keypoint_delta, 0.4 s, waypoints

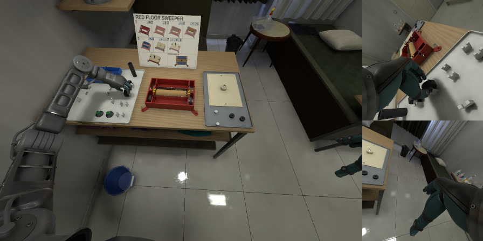R 480 367 79, 0 100 -1, 58 1 81, 96, tips 15 -12 123, 21 106 124, 4 106 125, -13 107 122. L -337 546 505, 1 95 30, -100 -1 6, 28, tips 15 -26 124, 24 -68 125, 7 -68 126, -10 -40 66. Base. Head 19 61. Camera 1444, 0 88 48, 100 0 0

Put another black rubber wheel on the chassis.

R500500500 L500504500505499500496499500t500497500i500503500m500503500r500500500 B500500500
